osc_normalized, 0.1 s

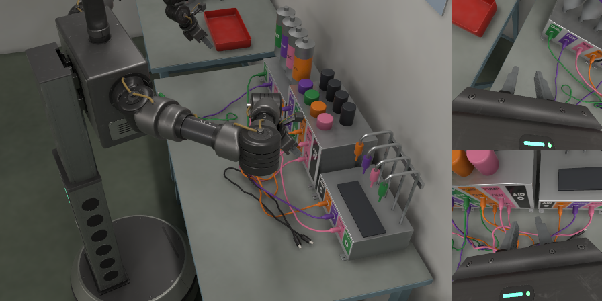R 516 -378 220, 57 -1 -82, 0 -100 0, 34. L 536 303 218, 57 0 -82, 0 -100 0, 34. Base. Camera -228 -1366 1420, 32 63 -70, 89 -46 -1

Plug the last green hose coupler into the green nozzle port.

[0.002, 0.003, 0.000, 0.000, 0.000, 0.000, 0.38, 0.000, 0.000, 0.000, 0.000, 0.000, 0.000, 0.39, 0.000, 0.000, 0.076]
